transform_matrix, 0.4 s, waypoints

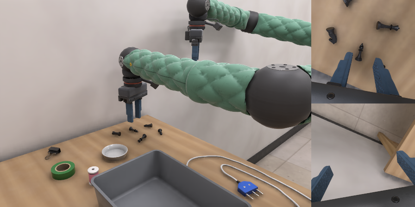R 773 -132 243, 0 0 -100, 0 100 0, 110. L 970 109 64, -1 1 -100, 34 94 0, 36. Camera 718 886 413, 20 -92 -34, -98 -21 0
right matrix: -1.000 0.002 -0.003 0.773 0.002 1.000 -0.001 -0.132 0.003 -0.001 -1.000 0.243; gripper: 0.110
left matrix: -0.941 0.339 -0.007 0.970 0.339 0.941 0.005 0.109 0.008 0.003 -1.000 0.064; gripper: 0.036

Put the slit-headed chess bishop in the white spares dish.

right matrix: -1.000 0.002 -0.001 0.772 0.002 1.000 -0.002 -0.131 0.001 -0.002 -1.000 0.244
left matrix: -0.938 0.347 0.002 0.972 0.347 0.938 -0.001 0.107 -0.003 -0.001 -1.000 0.058
